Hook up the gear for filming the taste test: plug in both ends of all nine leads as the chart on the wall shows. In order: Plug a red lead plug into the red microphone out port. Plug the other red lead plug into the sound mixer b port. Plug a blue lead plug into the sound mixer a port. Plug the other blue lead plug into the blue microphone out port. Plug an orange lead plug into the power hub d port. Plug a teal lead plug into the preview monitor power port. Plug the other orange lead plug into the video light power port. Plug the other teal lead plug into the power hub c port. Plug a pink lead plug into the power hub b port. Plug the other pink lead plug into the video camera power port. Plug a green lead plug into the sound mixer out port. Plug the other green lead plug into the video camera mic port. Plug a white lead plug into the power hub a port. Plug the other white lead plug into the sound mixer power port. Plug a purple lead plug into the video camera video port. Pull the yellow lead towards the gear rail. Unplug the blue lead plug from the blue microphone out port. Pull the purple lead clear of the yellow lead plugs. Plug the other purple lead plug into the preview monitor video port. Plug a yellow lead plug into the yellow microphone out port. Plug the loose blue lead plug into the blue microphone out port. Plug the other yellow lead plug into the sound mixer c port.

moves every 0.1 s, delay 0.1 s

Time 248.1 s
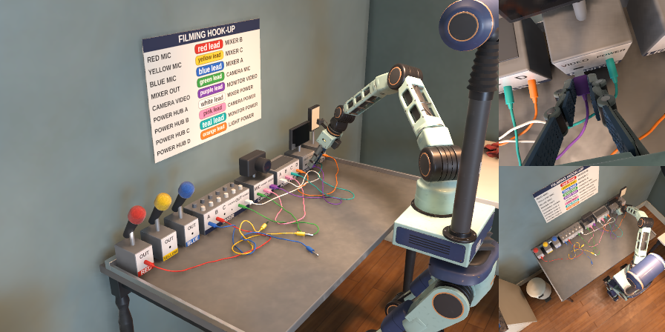C523 R566713757460586532561499579020e631605672

R496501503
R496500503
R495499504
R494498505
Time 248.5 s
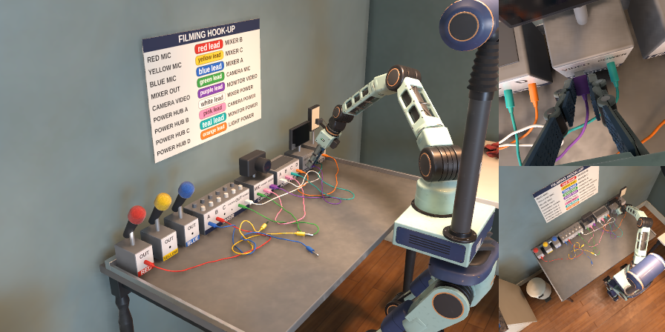C523 R565714758461586531561500579020e630607673

R494498505
R493498506
R492497506
R491497507
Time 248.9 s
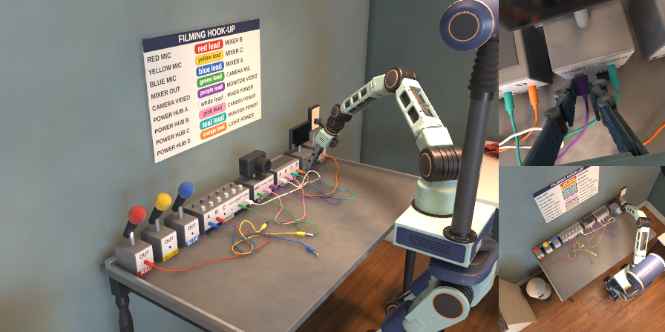C523 R564714759461587530561500579020e628608673

R489497508
hold
R493497505
R495497504
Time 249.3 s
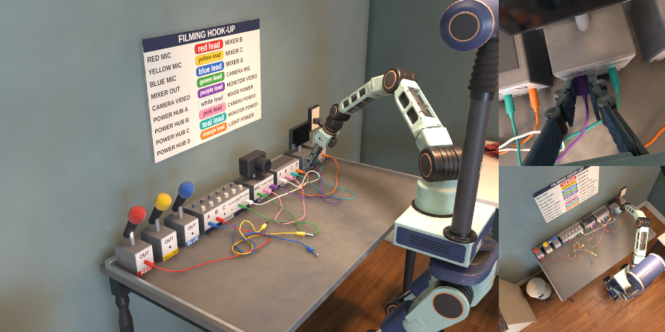C523 R563714759461587530561500579020e628608674

R497498502
R498498501
R500498499
R502498498
